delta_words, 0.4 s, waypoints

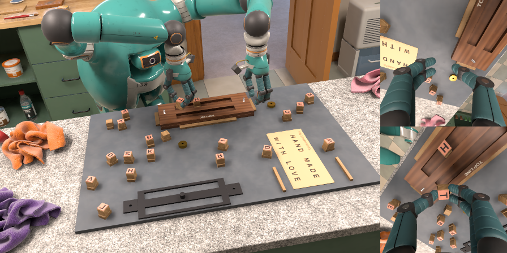R -88 642 1013, -2 100 8, 83 6 -55, 18, tips 0 -18 145, 12 17 146, -12 17 146. L 152 637 996, 1 100 -1, -42 1 91, 31, tips 0 25 146, 12 -23 147, -12 -24 147. Base. Camera 1605, -5 60 80, 100 9 0

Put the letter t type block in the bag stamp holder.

R right 11 down 2 away 55 tipaway 1 cw 40 tipleft 4 close 15t500508497i500494498m500494498 L right 0 close 1t500501500i500500500m500500500 B500500500
